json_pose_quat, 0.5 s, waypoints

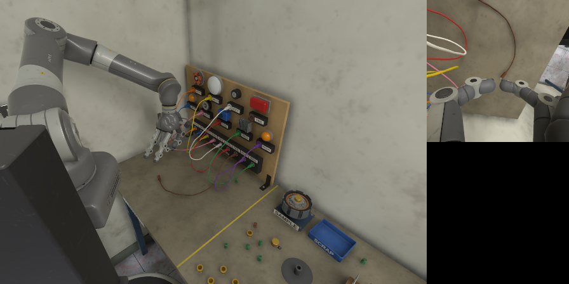R 470 -205 183, -13 3 -99, -79 60 12, 6, tips 0 -16 158, 30 125 156, 0 13 160, -30 122 160. Base. Camera -367 -329 798, 82 -6 -58, -7 -100 0
{"arm": {"position": [0.470, -0.205, 0.183], "rotation": [0.049, 0.444, -0.894, -0.042], "gripper": 0.006, "thumb": [0.000, -0.016, 0.158], "index": [0.030, 0.125, 0.156], "middle": [0.000, 0.013, 0.160], "ring": [-0.030, 0.122, 0.160]}, "base": [0.000, 0.000, 0.000]}

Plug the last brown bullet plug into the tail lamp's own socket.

{"arm": {"position": [0.469, -0.166, 0.131], "rotation": [-0.074, 0.196, -0.976, -0.056], "index": [0.030, 0.125, 0.157], "ring": [-0.030, 0.126, 0.156]}, "base": [0.000, 0.000, -0.001]}
